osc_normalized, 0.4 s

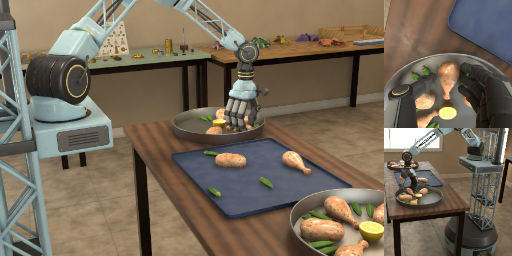R 755 170 50, -2 -1 -100, -93 -37 2, 53, tips 0 -39 176, 30 37 178, 0 37 178, -30 37 178. Base. Camera -92 -1344 604, 36 88 -31, 92 -39 -3

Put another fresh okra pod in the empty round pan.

[-0.001, 0.000, 0.264, 0.000, 0.000, 0.000, 0.30, 0.000, 0.000, 0.000, 0.000, 0.000, 0.000, 0.000, 0.000, 0.000, 0.000, 0.000, 0.000, 0.000, 0.000, 0.000]
